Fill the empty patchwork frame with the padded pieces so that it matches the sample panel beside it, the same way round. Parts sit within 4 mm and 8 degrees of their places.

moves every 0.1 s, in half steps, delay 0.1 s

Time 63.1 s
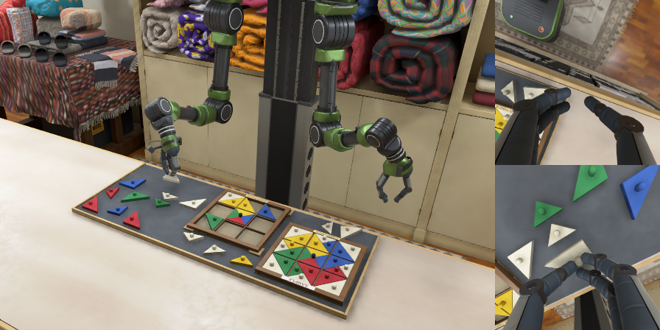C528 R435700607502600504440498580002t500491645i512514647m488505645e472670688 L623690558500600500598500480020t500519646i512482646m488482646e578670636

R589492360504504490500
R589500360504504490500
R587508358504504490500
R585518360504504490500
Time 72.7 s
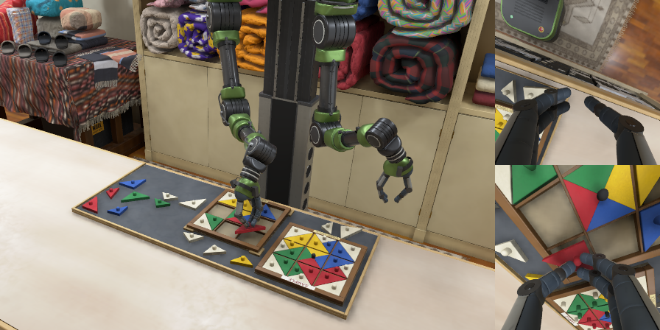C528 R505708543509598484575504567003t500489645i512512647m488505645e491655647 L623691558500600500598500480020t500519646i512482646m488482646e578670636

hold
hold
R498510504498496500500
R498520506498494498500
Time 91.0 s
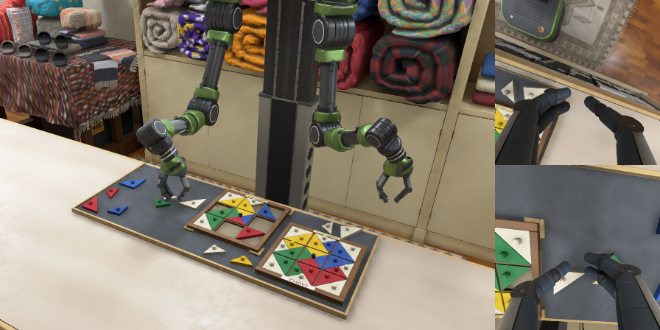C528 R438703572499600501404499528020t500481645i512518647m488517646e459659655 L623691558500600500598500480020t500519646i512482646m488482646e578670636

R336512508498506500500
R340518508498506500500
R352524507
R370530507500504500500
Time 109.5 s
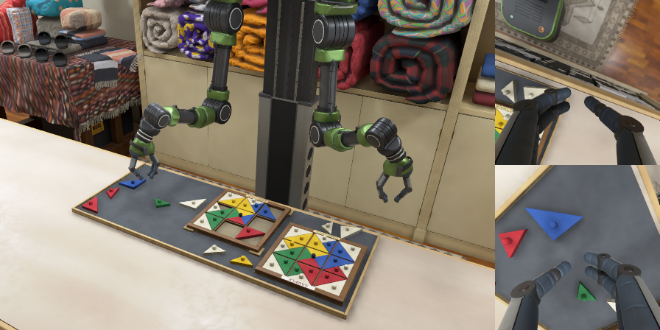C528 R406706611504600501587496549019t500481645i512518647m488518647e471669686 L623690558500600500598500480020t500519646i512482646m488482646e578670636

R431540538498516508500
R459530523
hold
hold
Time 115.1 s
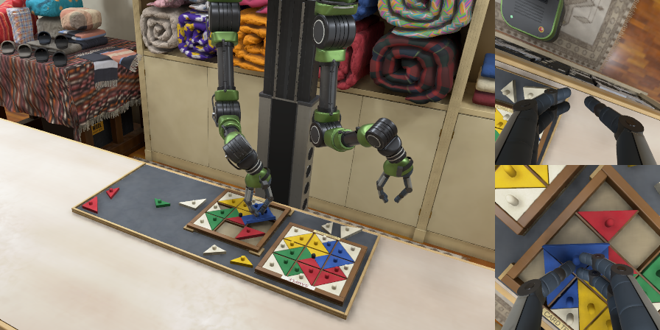C528 R513711564504597477406496465003t500488645i512511647m488505645e483661656 L623691558500600500598500480020t500519646i512482646m488482646e578670636

R500514502522500508500
R502514494532500511500
R504514490536500511500
R502510494528500507500
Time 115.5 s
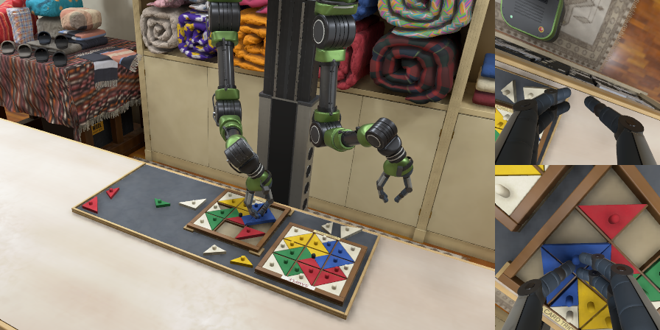C528 R514714564501599489407497464003t500488646i512511647m488505645e484658651 L623691558500600500598500480020t500519646i512482646m488482646e578670636

hold
R500504502504500502500
hold
hold
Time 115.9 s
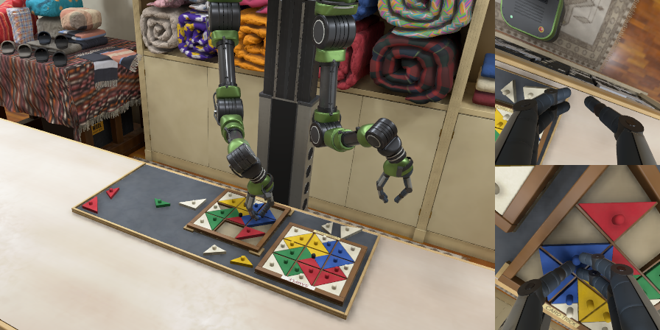C528 R514714563498600498407498464003t500488646i512511647m488505645e486653643 L623691558500600500598500480020t500519646i512482646m488482646e578670636

hold
Rt500502499i500496498 L472516495500494500500
R498506502t500499500i500499500 L442532487500488500500
Rt500498500i500501500m500502500 L409552478500480500500
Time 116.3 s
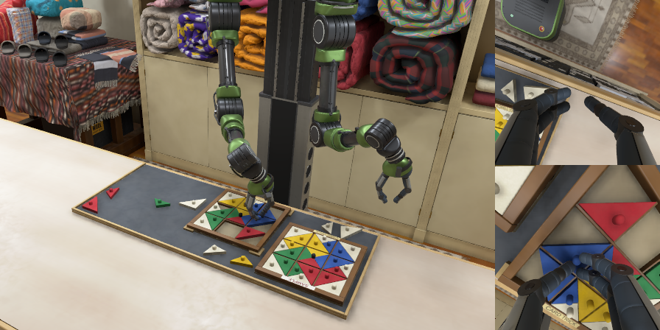C528 R514714563498600498407497464003t500488645i512511647m488505645e486653643 L621692557500600500598500482020t500519646i512482646m488482646e578670636

R498502502t500497500i500503500m500503500 L391562472500476500500
R496488502496494506500t500496500i500504500m500505500 L383570469500474500500
R490470502492486512500t500492501i500508500m500510501 L383572469500474500500
R472458501484476520500t500494500i500506499m500509501 L399568474498476500500
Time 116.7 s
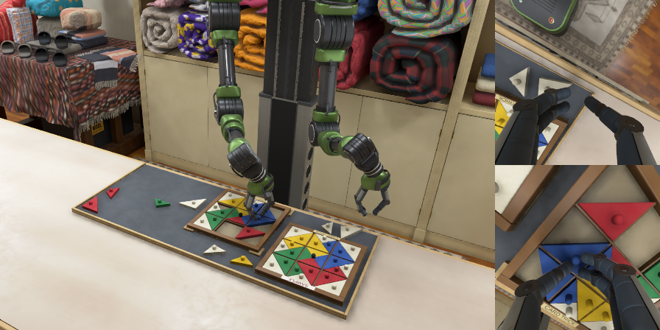C528 R513713563496600497407496462009t500485645i512514647m488508645e486653643 L603702552501600500600499495020t500519646i512482646m488482646e576670636

R448460501481468524500t500497500i500503499m500508501 L418562482498478502500
R418472500475460529500 L450542491
R394484498473452531500t500501500
R370496499469444531500
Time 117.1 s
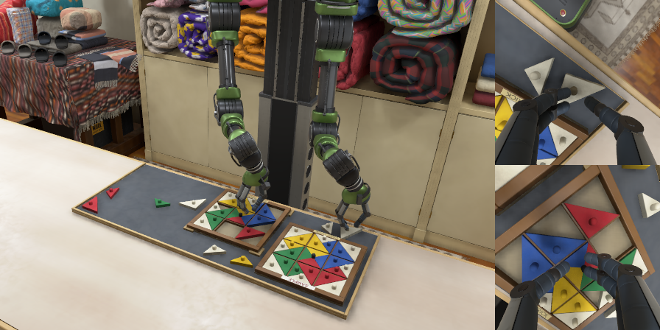C528 R504707562484597483418478447020t500480645i512518646m488517646e486656647 L590712549501600499600500507020t500519646i512482646m488482646e575670634

R354502499469436531500 L498500502500500500500
R342504502469428527500
R334504504473422523500
R330502510480416518500
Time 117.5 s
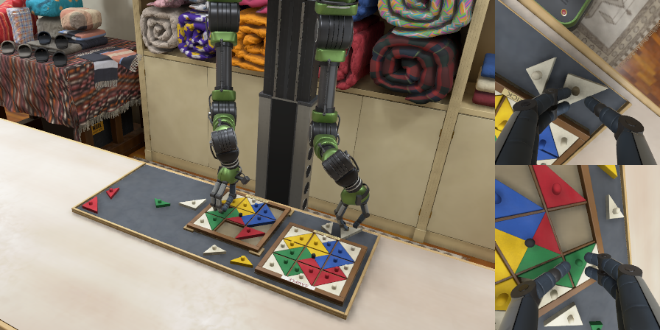C528 R479707561480589459448455427020t500481645i512518646m488518646e480661656 L589712548500600499600500507020t500519646i512482646m488482646e575670633

R328502514488414514500
R330502520496414512500
R330500522504412510500
R333498528516410510500
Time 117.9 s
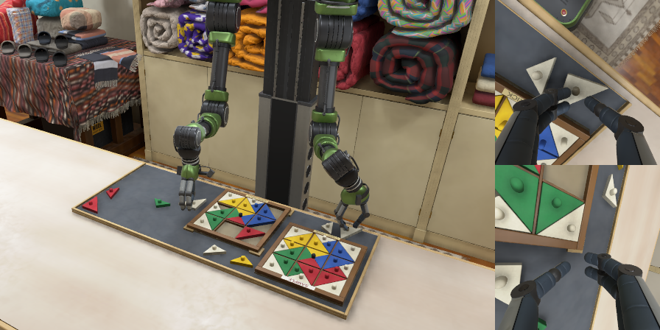C528 R450707563499585447492447416020t500481645i512518646m488518646e471663661 L589712548500600499600500507020t500519646i512482646m488482646e575670633

R333494530524408513500
R335492534530406517500
R337490534532402521500
R337488536533402525500
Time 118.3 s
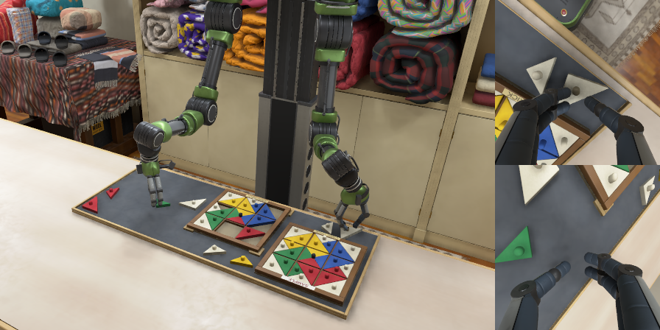C528 R422706568518591463542459419020t500481645i512518646m488518646e458658653 L589712548500600499600500507020t500519646i512482646m488482646e575670633

R339486534531404529500
R343484534525408531500
R347484531521414534500
R357484529515422532500
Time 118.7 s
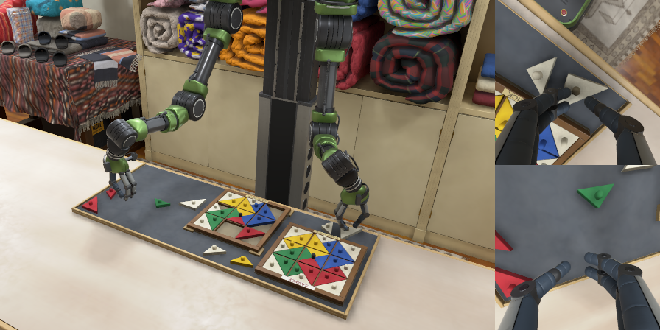C528 R395704574517598489584480450020t500481645i512518646m488518646e447649646 L589712548500600499600500507020t500519646i512482646m488482646e575670633

R371486527511432528500
R392486520507444524500
R414490516502456518500
R448494509500472512500
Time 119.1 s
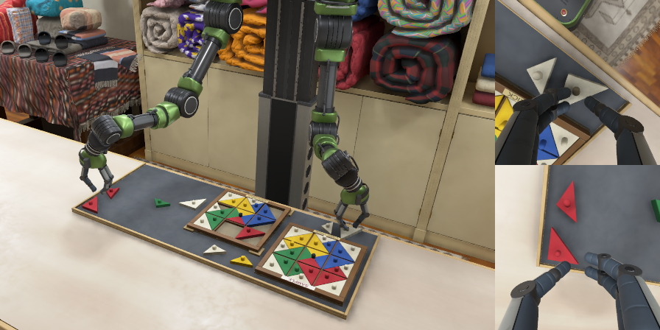C528 R373701579504600500599496486020t500481645i512518646m488518646e440646646 L589712549500600499600500507020t500519646i512482646m488482646e575670633

hold
hold
hold
R502500500
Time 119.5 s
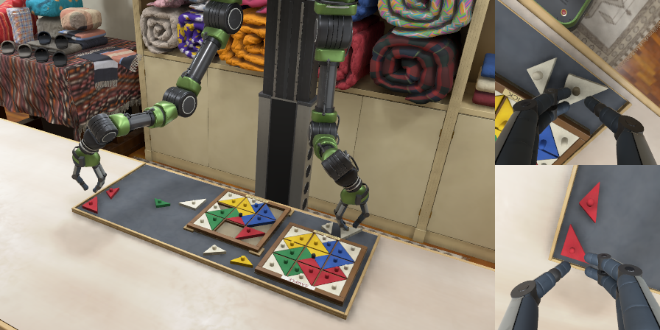C528 R368701580500600500600500495020t500481645i512518646m488518646e439646647 L589712549500600499600500507020t500519646i512482646m488482646e575670633

hold
hold
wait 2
L498516502t500494500i500504500m500504500
R502500502 L496530502
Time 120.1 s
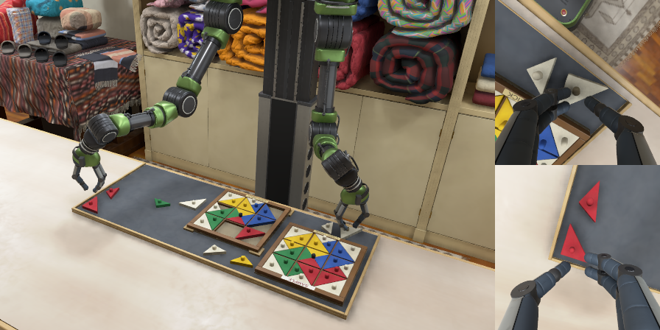C528 R368701580500600500600500495020t500481645i512518646m488518646e439646647 L589712548500600499600500507019t500519646i512482646m488482646e575670633

L496530502i500504500m500504500
Lt500494499i500504500m500504500
Lt500494500i500504500m500504500
Li500502500m500504500
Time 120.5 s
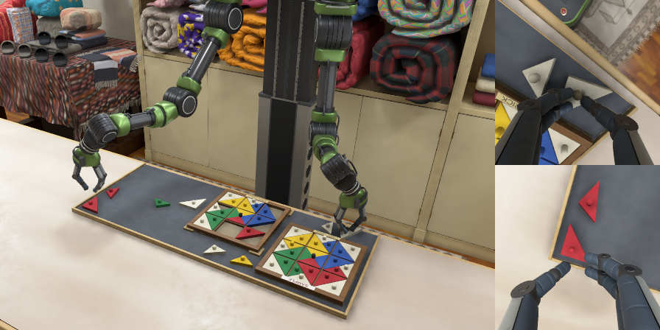C528 R368701580500600500600500495020t500481645i512518646m488518646e439646647 L589715548501600499600499507008t500512645i512486647m488487646e575670634

Lt500501500i500499500m500505500
hold
Lm500505500
L498500502500502502500t500499500i500501500m500499500
L498480504500510504500t500496499i500503499m500501499
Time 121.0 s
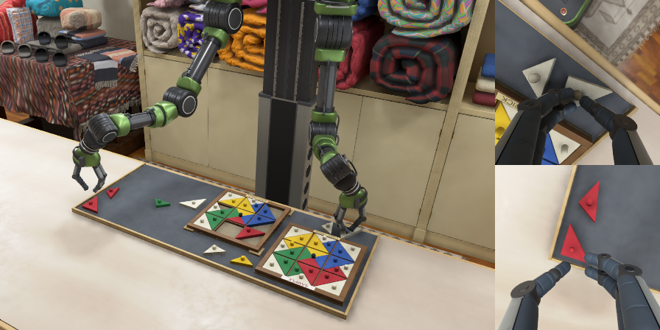C528 R368701580500600500600500495020t500481645i512518646m488518646e439646647 L589715548501600499600499507005t500512645i512486646m488493646e575670634

L492458506502522504500t500494498i500504499m500502499
L470442517502542506500
L441442529502562508500i500505498
L409450544502584508500t500497499
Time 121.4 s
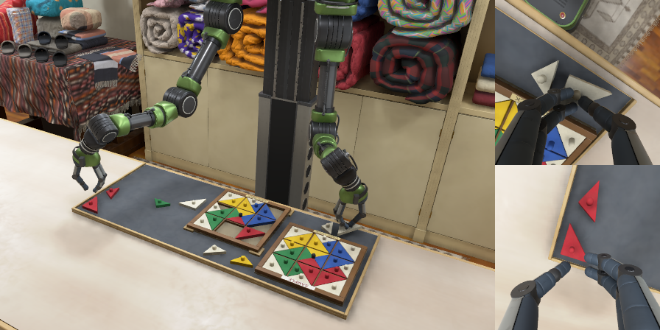C528 R368701579500600500600500495020t500481645i512518646m488518646e439646647 L587710549498600500600502496002t500509645i512486647m488494646e575670635

L385460553504600510500i500506498
L369472561506612510500
L359484565508618510500
L353494567510620510500
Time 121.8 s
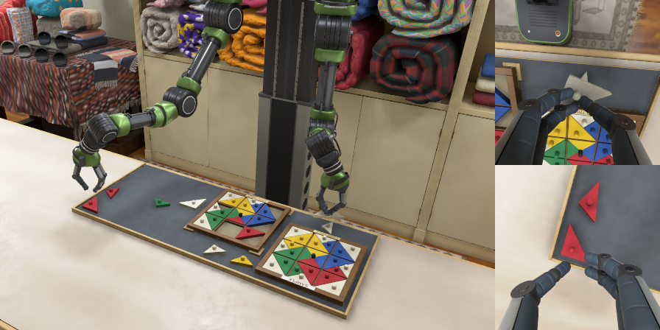C528 R368701580500600500600500495020t500481645i512518646m488518646e439646647 L569702557495600505583507445002t500510645i512486647m488495645e575670645

L351504567512618510500
L359514563514612508500
L373522557514602506500
L401532544514584504500
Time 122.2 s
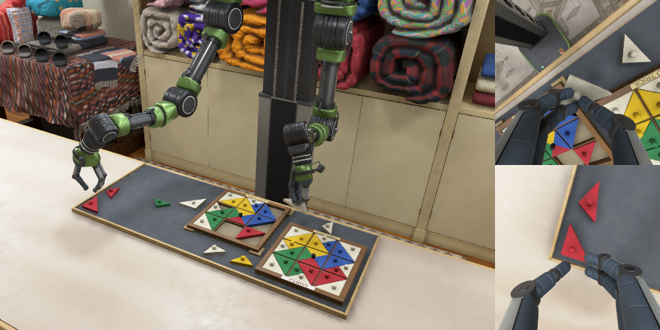C528 R368701580500600500600500495020t500481645i512518646m488518646e439646647 L544702569498599515528515405002t500510645i512486646m488495645e578670651

L429536532514564504500
L460530517510538502500
L482516508
hold
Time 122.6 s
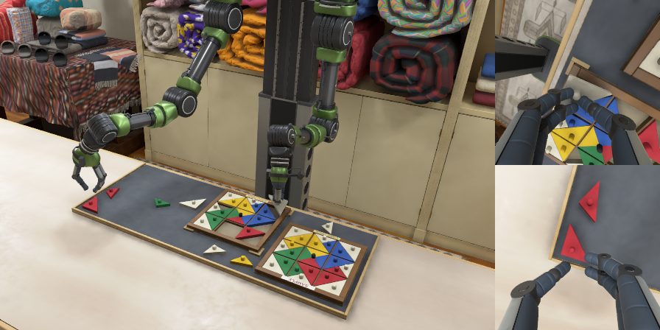C528 R368701580500600500600500495020t500481645i512518646m488518646e439646647 L530707575505597522487522403002t500510645i512486646m488495645e578670649

hold
L502502502500500502500
hold
hold
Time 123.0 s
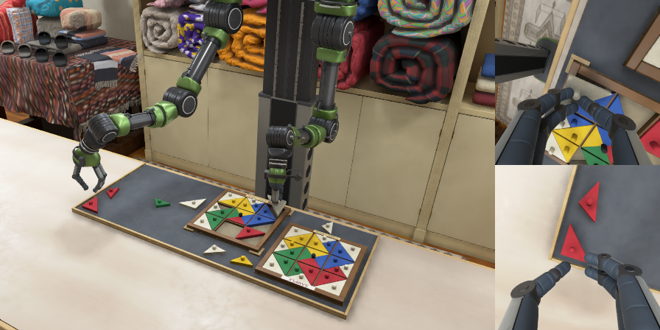C528 R368701580500600500600500495020t500481645i512518646m488518646e439646647 L529707575505597522485523404002t500510645i512486646m488495645e578670648

L500512500498500502500
L500522500496502502500
L500524492
L502520484496502500500
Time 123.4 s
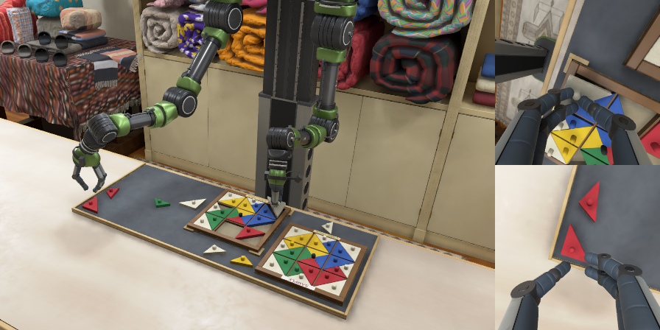C528 R368701580500600500600500495020t500481645i512518646m488518646e439646647 L529709575504598521484522404002t500510645i512486646m488495645e578670649

L502516484490500502500
L502518494482500502500
L502520508474500503500
L502518514470500503500i500506498
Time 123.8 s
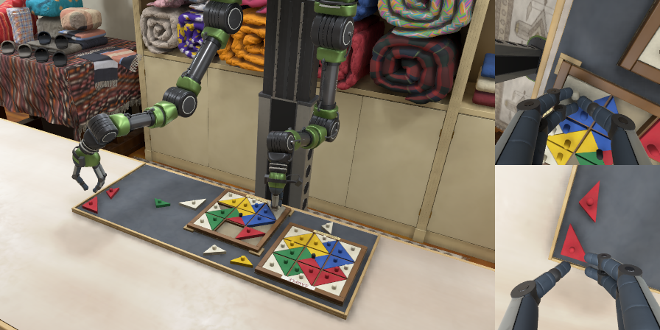C528 R368701580500600500600500495020t500481645i512518646m488518646e439646647 L529712573503599515484516403001t500508645i512485647m488495645e579670650

L502514512478500502500t500499500i500507498
R502500500 L502508506488500502500t500499500i500506498m500499500
Lt500499500
hold
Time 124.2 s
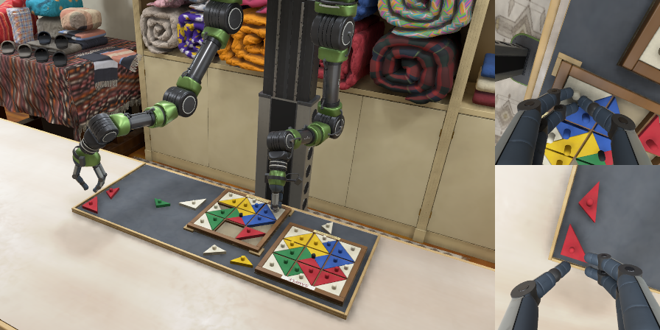C528 R368701580500600500600500495020t500481645i512518646m488518646e439646647 L529714574502600503483504401002t500509645i512486647m488495645e585669656

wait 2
L500504502i500503499
L500506502t500500499i500501500
Lt500502500i500498500m500498500
L502504500500498500500t500503500i500497500m500497500
L500490498500492500500t500505501i500496500m500495500
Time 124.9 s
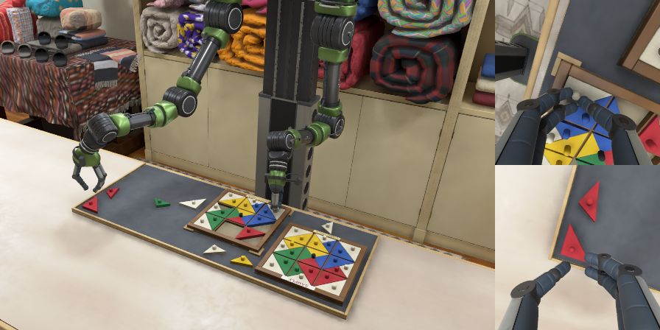C528 R368701580500600500600500495020t500481645i512518646m488518646e439646647 L529714574502600503483503401003t500509644i512485647m488493645e585669657

L498474492500484500500t500509501i500493500m500491501
L487460474498474500500t500509501i500496500m500492501
L479458452498464500500t500505500i500500499m500493501
L466462425498454500500i500503500
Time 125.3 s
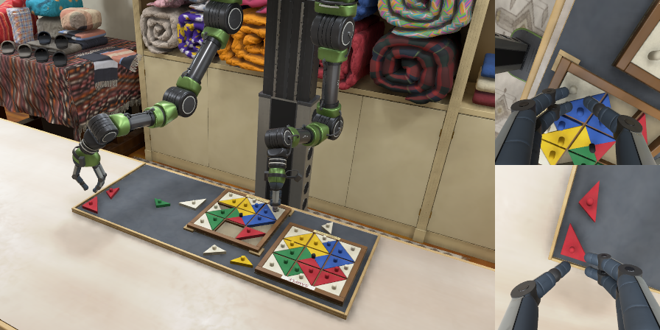C528 R368701580500600500600500495020t500481645i512518646m488518646e439646647 L528709571502600503494503400019t500518646i512479647m488485646e583670654

L456470403498448502500
L447478383498444502500
L441486371498440500500i500501500
L439492361498438500500
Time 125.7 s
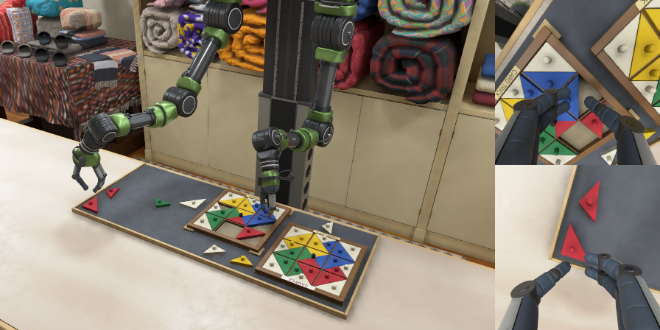C528 R368701579500600500600500495020t500481645i512518646m488518646e439646647 L520705555500600503524503403020t500519645i512482647m488482647e571670639

L437498357498438500500
L439506359496440500500
L441514365496442500500
L445522377496446500500
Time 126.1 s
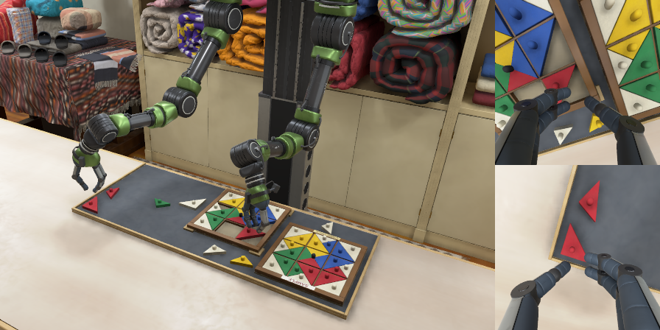C528 R368701579500600500600500495020t500481645i512518646m488518646e439646647 L509705530500600502557502418020t500519645i512482647m488482647e553663615

L452528391496452500500
L462534415496462498500
L473536439498470498500
L485528466498482500500
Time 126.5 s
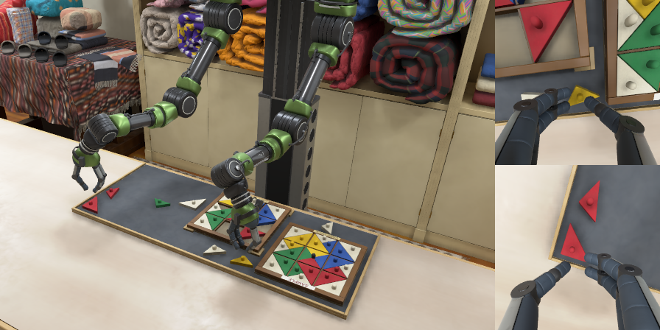C528 R368701579500600500600500495020t500481645i512518646m488518646e439646647 L501709512500600500577500437020t500519645i512482647m488482647e539647595

L496516486498490500500
hold
hold
hold
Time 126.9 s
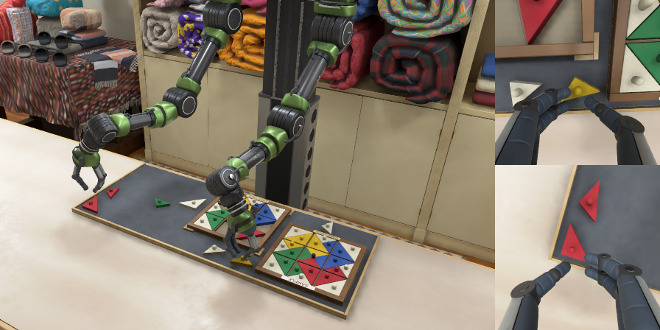C528 R368701580500600500600500495020t500481645i512518646m488518646e439647647 L499712508500600499581499442020t500519645i512482647m488482647e535640588

hold
L504516504t500495500i500506500m500505500
L506526506
L508526506i500506500m500505500
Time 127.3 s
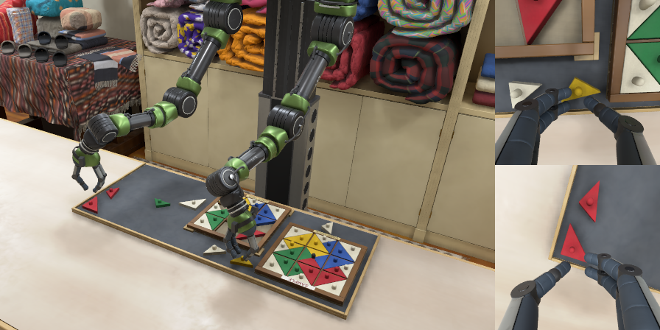C528 R368701579500600500600500495020t500481645i512518646m488518646e439646647 L499713509500600499581499442015t500517645i512484647m488484647e535640588

Lt500495500i500506500m500505500
Lt500495500i500506500m500505500
Lt500501500i500501500m500505500
Lt500501500m500506500
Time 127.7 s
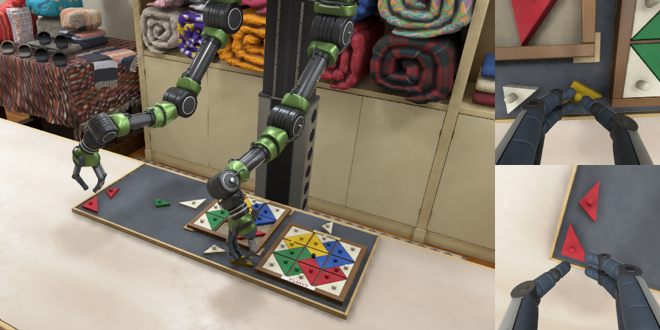C528 R368701580500600500600500495020t500481645i512518646m488518646e439646647 L500715509500600499581499442006t500513646i512489648m488490647e535640588

Lt500498499i500503499m500501500
Lt500494498i500505498m500502498
L502500502500498500500t500493498i500506498m500502498
L502484502502486504500
L502466502502470506500
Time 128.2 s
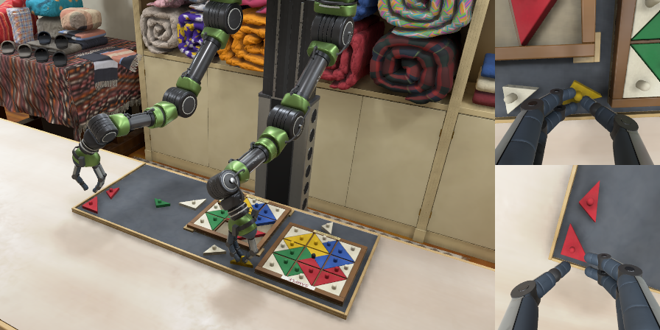C528 R368701580500600500600500495020t500481645i512518646m488518646e439646647 L500715509500600499581499442003t500512645i512489647m488494645e535640588

L500452502502444510500i500507498
L496454504500422512500
L490460506498400514500
L484470508498388514500
